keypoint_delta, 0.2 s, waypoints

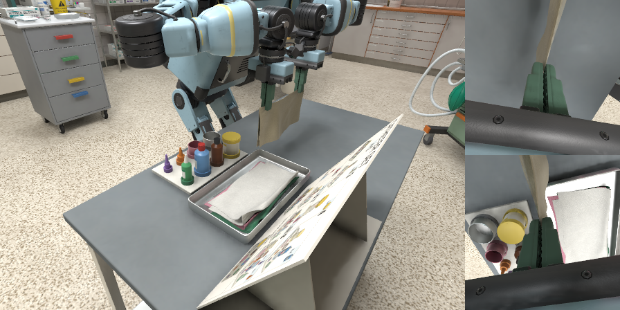R 102 292 717, -1 100 -2, 78 -1 -62, 2. L 224 291 864, 0 100 0, -78 0 63, 2. Base. Camera 472, 1 54 84, 100 -3 0

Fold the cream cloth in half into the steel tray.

R500500500503500497496500503 L500500500503500497496500503 B500496500
